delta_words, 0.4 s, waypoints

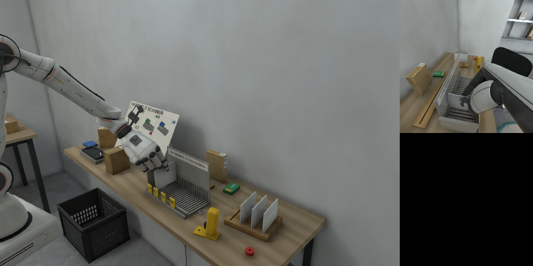R -158 524 1034, 42 87 27, 58 -2 -82, 0, tips 22 55 176, 24 74 178, 9 64 89, -14 61 80, -31 59 72. Base. Camera 643, -1 35 94, 100 3 0

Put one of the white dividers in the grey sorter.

R right 1 down 9 away 3 tipleft 1t502512496i502488496m500499500r500500500l501500501
